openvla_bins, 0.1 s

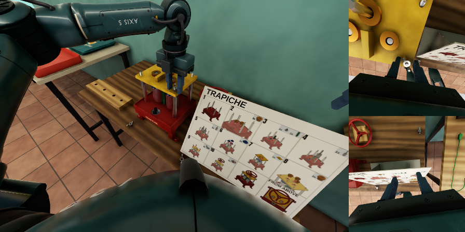R 374 -18 259, 11 48 87, 90 33 -29, 50. L 2 -101 456, 0 67 74, 80 45 -41, 34. Base. Head 6 48. Camera 532, 0 -67 -74

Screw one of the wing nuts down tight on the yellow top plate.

128 128 128 128 128 128 115 128 123 123 128 128 128 80 128 128 128 128 128
